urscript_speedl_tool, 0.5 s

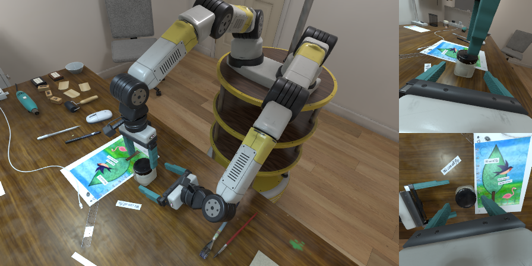R -161 598 495, 0 100 0, -84 0 54, 88. L -117 660 460, -76 31 57, 60 0 80, 110. Camera 1448, 3 69 72, 100 -5 0

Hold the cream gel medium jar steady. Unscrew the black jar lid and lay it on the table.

speedl(in_tool([0.000, 0.003, 0.064, 0.00, 0.00, 0.02]), a=5) # right
rq_move(74) # right
speedl(in_tool([-0.002, -0.001, 0.130, -0.01, 0.01, -0.01]), a=5) # left
rq_move(79) # left
